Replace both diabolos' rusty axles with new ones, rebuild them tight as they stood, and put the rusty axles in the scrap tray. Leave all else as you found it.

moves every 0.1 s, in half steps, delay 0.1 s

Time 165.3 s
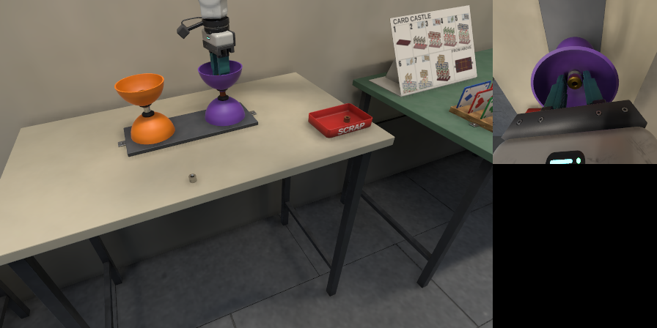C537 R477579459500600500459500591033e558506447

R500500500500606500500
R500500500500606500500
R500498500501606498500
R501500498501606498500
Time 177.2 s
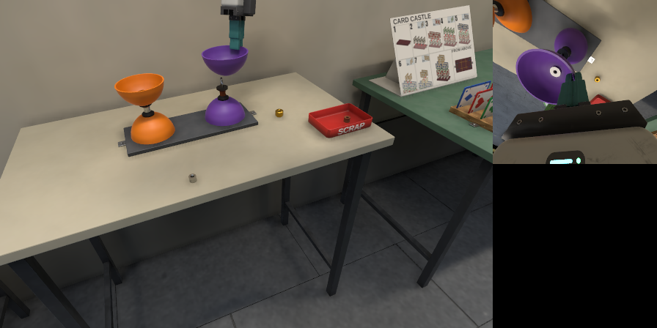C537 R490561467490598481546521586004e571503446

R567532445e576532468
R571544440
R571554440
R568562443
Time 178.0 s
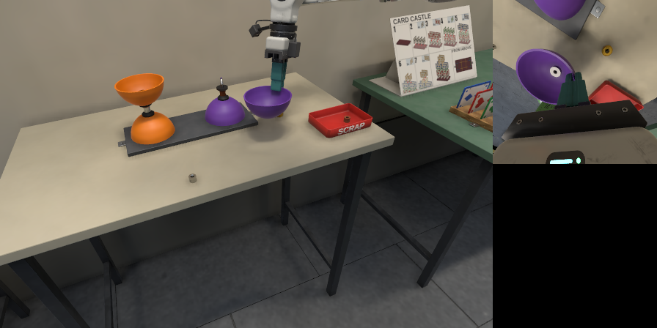C537 R517585444490598481546522586004e600517430

R517560486
R510548493
R502536496e496524489
R500526500500500500516
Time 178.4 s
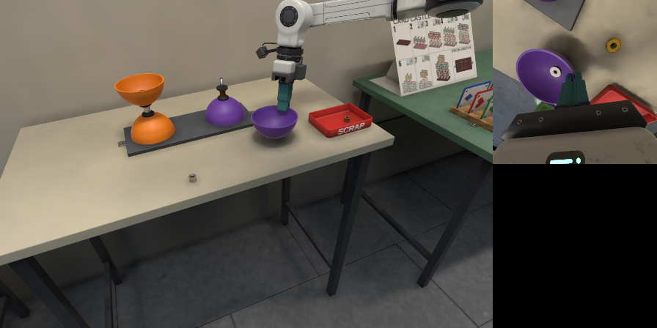C537 R520597442490598481546522586004e602524425

R500512500
R500502500
hold
hold
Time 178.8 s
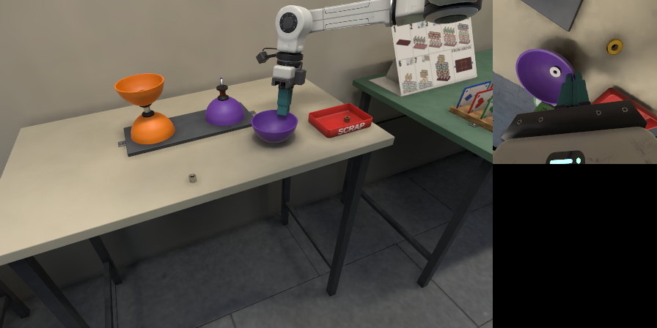C537 R520600442490598481546522586010e602526424

hold
hold
hold
R500484500
R497470501500500500530
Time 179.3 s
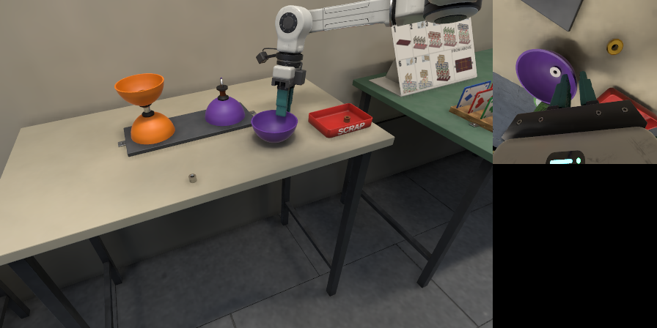C537 R520599442490598481546522586020e602526424

R481464509503500499500
R457468518506500496500
R431466526509500495500
R416464535511500494500
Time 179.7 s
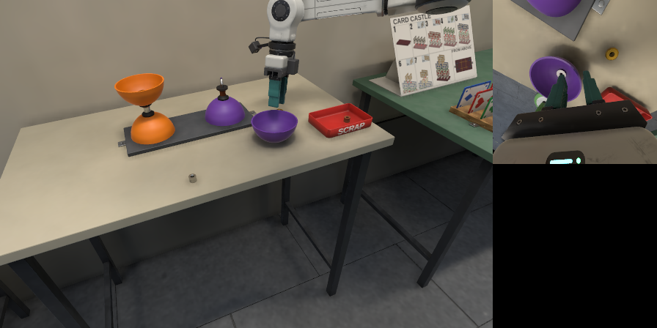C537 R514592444491598484546519587036e598523428

R408464538512500492500
R404464538512500492500
R403464540513500495500
R406466539513500495500
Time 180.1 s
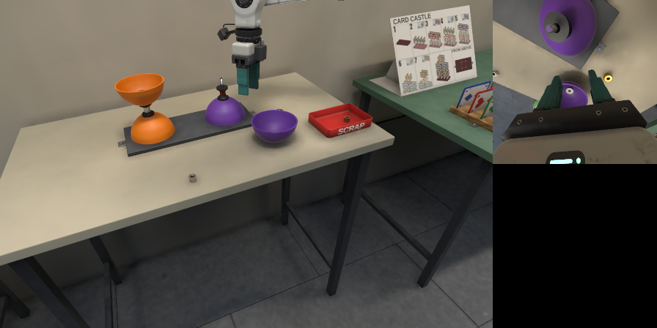C537 R494585452497600492547509588050e579517440

R419472534511500494500
R436480526509500495500e430488514
R465508515e461504504
R488534503e486518496
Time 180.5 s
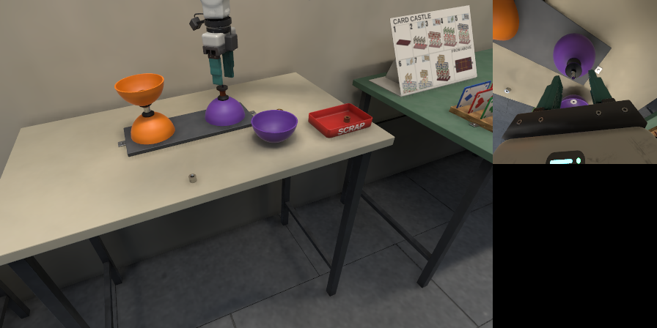C537 R478580459500600499547501588050e560512446

R500538500502500501500
R500528500
hold
R501504498
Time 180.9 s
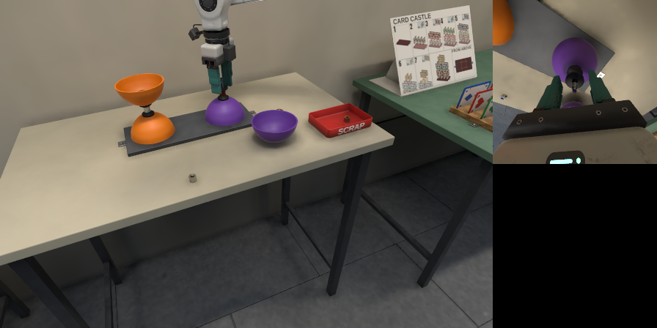C537 R477587459500600500547500588050e558515445

hold
R500500500500500500460
R500500500500500500460
R500500500500500500460
hold
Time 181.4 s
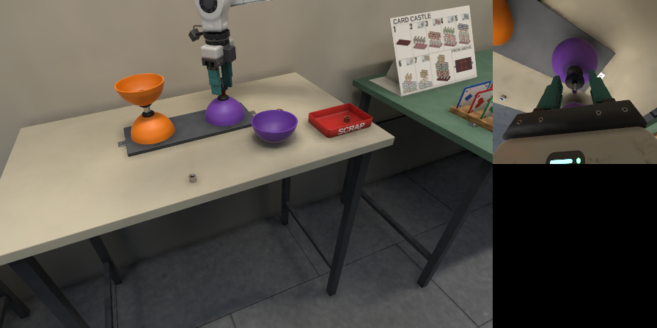C537 R477587459500600500547500588050e558515445

R500498500500500500460
R501498498500500500466
hold
hold
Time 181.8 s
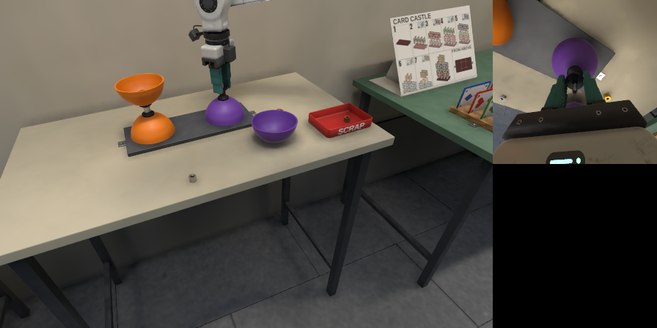C537 R477587459500600500547500588033e558515445

hold
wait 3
R500482500
R500464500
R500448500
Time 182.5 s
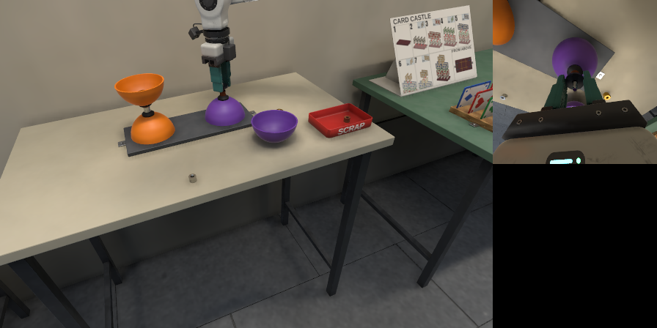C537 R477584459500600500547500588033e558515445

R501442498
R500450491
R499466478
R501486454
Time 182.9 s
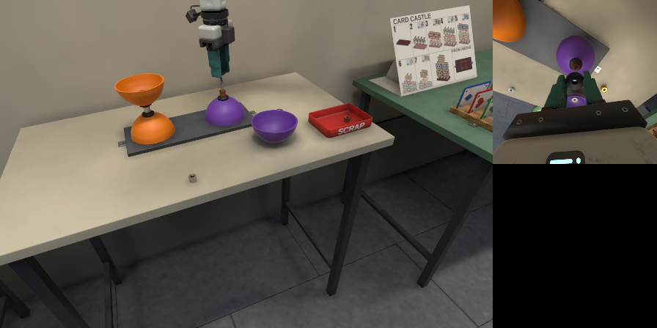C537 R477574458500600500547500588033e559509447

R500504432
R500524419
R498538413e497536492
R499550414
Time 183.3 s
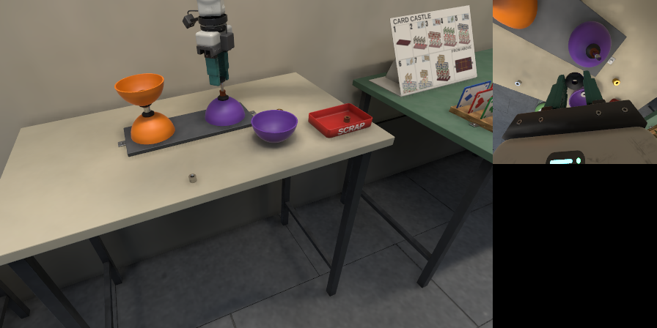C537 R477576443500600500547500588033e560510446

R500558419
R499564425
R500572432
R500578441
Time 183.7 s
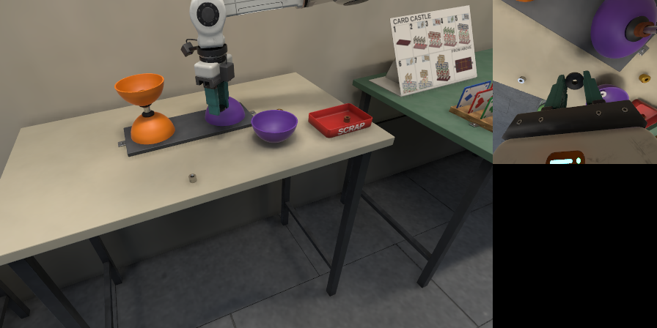C537 R477589426500600500547500588033e558519444

R499582453
R500576471
R500564485
R501544494
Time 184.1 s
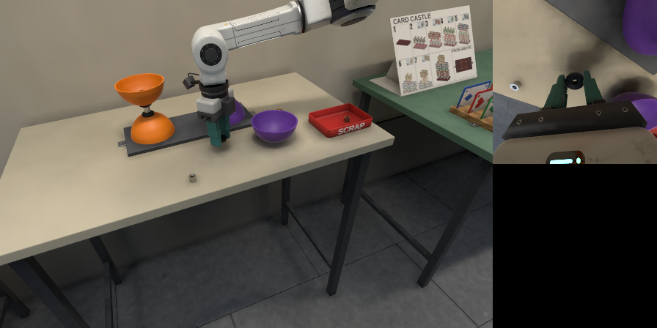C537 R477606418500600500547500588033e555529440

R501528498500500500511
Re503512493
R500502500
hold
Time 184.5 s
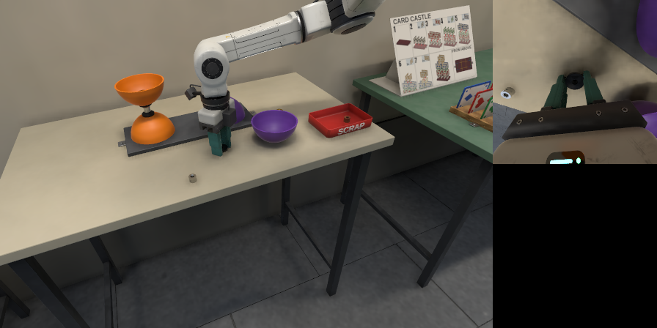C537 R477612417500600500547500588038e555533438

hold
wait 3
R500484500
R501464503500500500488
R500436509
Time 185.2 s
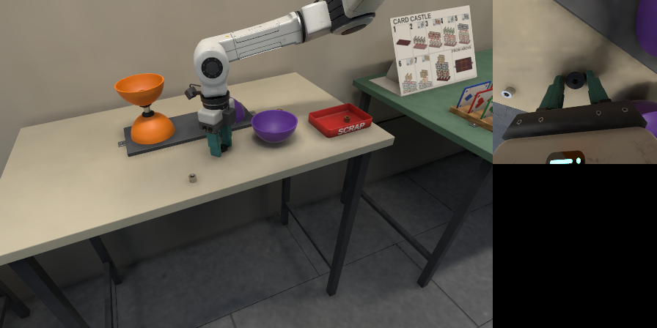C537 R477610417500600500547500588044e555532438

R502414521
R500406539
R500406557
R500414572
